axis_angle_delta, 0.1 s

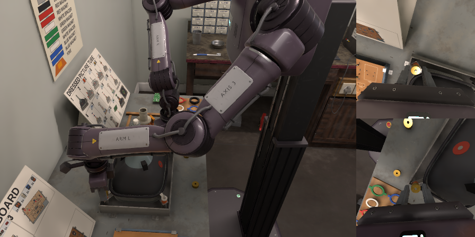R 319 -25 90, 0 -1 -100, 85 53 0, 33. L 533 209 89, -1 0 -100, 17 -99 0, 33. Base. Camera 322 775 834, -3 -79 -61, -100 3 2

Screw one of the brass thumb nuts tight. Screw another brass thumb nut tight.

right position: 0.0 0.0 0.0; rotation: 0.01 -0.02 -1.00 0.2; gripper: 1.7
left position: 0.0 0.0 0.1; rotation: -0.17 -0.34 -0.93 0.1; gripper: 1.7
base: 0.0 0.0 0.0
